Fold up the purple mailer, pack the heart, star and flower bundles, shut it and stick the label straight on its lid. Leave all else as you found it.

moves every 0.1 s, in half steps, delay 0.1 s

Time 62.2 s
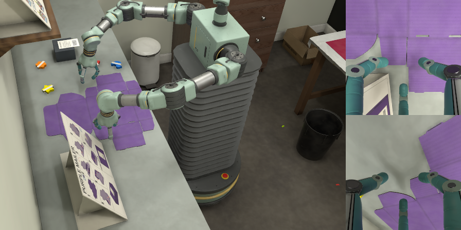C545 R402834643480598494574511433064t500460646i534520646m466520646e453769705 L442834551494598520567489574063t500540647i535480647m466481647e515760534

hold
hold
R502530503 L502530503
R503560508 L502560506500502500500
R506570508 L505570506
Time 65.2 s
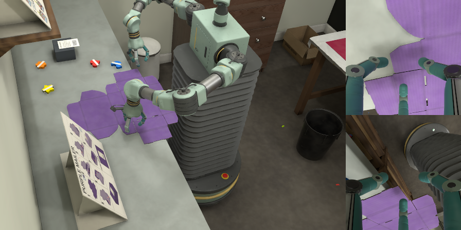C545 R473841693519596479583473452064t500460646i535520647m466520646e490770769 L467839566494600502426494567064t500540647i535480647m465480647e525758524

L487494527499420488500
L479496542500420490500
L465500585501420492500
L453504626501420494500
R503498500 L445506659499418498500
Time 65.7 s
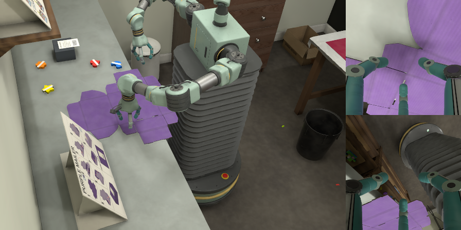C545 R476841696522595477583470453064t500460646i535520647m466520646e493770771 L463839573500600501403500525064t500540647i535480647m465480647e519759530

L439506675500418500500
L438506681498418501500
L440506672501422502500
L457504628501442502500
L476502576
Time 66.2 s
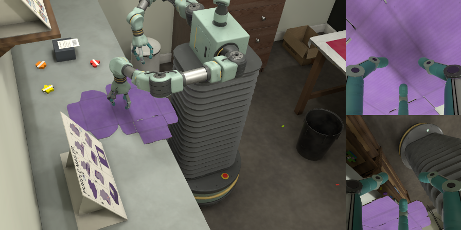C545 R476842696522595477583470453064t500460646i535520647m466520646e493770771 L450840608500600500405500470064t500540647i535480647m465480647e499766559

hold
hold
hold
hold
Rt500509500i491495499m489506500
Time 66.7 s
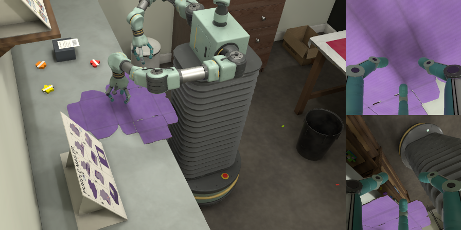C545 R476842696522595477583470453064t500460646i535520647m466520646e493770771 L449841612500600500407500463064t500540647i535480647m465480647e498767563

Rt500510504i492495503m481511500
Rt500521497i482490494m481511499
Rt500529488i482490493m481511498
Rt500532483i482490493m481511496
Rt500527481i484490490m481511494
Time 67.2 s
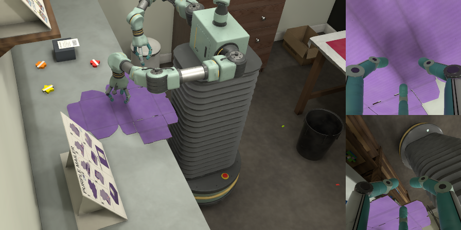C545 R476842696522595477583470453046t500492638i514508642m441534645e493770771 L449841612500600500407500464064t500540647i535480647m465480647e498767563

Rt500521484i484491489m481511492
Rt500518485i485491488m484509493
Rt500517486m488507495
Rt500515486i486492487m492505496
Rt500512484i487493486m493504497
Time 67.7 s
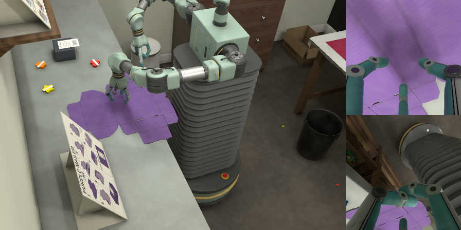C545 R476842696522595477583470453060t500518618i498499631m419547637e493770771 L449841612500600500407500464064t500540647i535480647m465480647e498767563

Rt500508486i488493485m494504497
Rm494503497
Rt500500495i490492485m494503497
Rt500499497i492495487m494503496 B499500500
Rm495503496 B490499500
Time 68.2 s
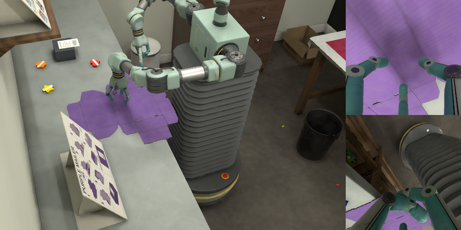C545 R476842696522595477583470453081t500528598i490494620m409552632e493770771 L449841612500600500407500464064t500540647i535480647m465480647e498767563

Rm495503496 B475497499
Rt500499502m495503496 B462496498
Rm495503496 B458496498
B464497499
Rt500500503 B479498499
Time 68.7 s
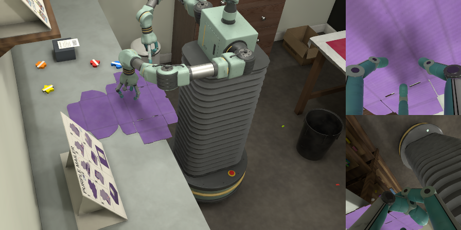C545 R490841704521595477583470452086t500528597i489493618m403556627e506769778 L464840621499600500407499464064t500540647i535480647m465480647e509766569

hold
Rt500500504
Rt500500504
Rt500500504 L504496499
hold
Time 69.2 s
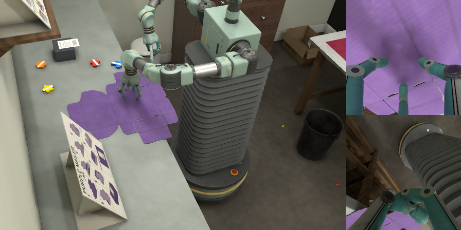C545 R490842704522595477582469452088t500529599i488493618m402556627e509770779 L464842620501600501407501464064t500540647i535480647m465480647e514767572

Rt500499503
hold
hold
hold
hold
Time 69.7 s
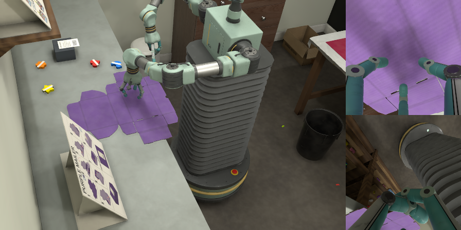C545 R492842705522595477582470452088t500529599i488493618m402556627e510770780 L465841621500600500407500464064t500540647i535480647m465480647e514767571

Rt500499503
hold
Rt500499503
R503498498
R513528491488502487500 L503510493
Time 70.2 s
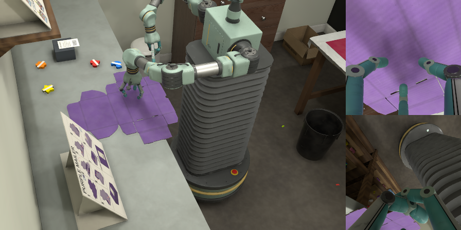C545 R492842705522595477582470452088t500529600i488493617m402556627e510770780 L465840621500600500407500464064t500540647i535480647m465480647e514766571

R531568478470506470500 L505526486500498500500
R545608467454510454500 L507540485
R553628461447512447500 L506544488
R555638460444514444500 L505536494
R557642459444516444500t500499503
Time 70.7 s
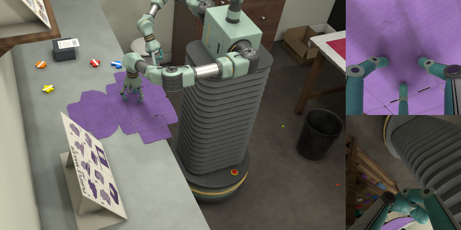C545 R500859698544577454568438461088t500530599i488493618m402556627e508778777 L466846620500600501407500463064t500539647i535480646m465480646e514770570

R546616447454514457500
R529578432470512472500
R516538417
R511516406t500499503
R511504406 Lt500501500i500500502
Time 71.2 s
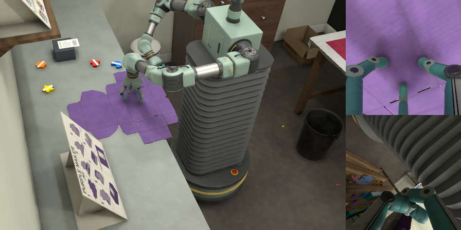C545 R507874686554556437551419472088t500530600i488493617m402556627e502794768 L466846620500600500407500463064t500539646i535480646m465480646e514770571

R510498409
R510492411e466520453
R509490414e465516451 Lm501500501
R509482431 Li500499502
R511472457t500498503
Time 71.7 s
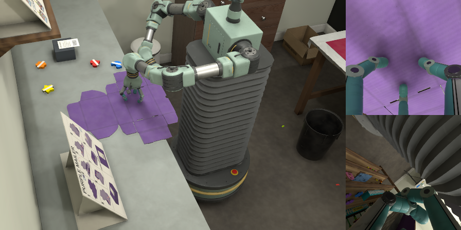C545 R508873669554556437551419472088t500530599i488493618m402556627e496798759 L466846620500600500407500463064t500540646i534480646m465480646e514770571

R509458481
R507446493t500499504
R499434498504500502500t500499504 Lt500502501m501501502
R486422498510498503500m502500501
R467412499523496515500m503502501
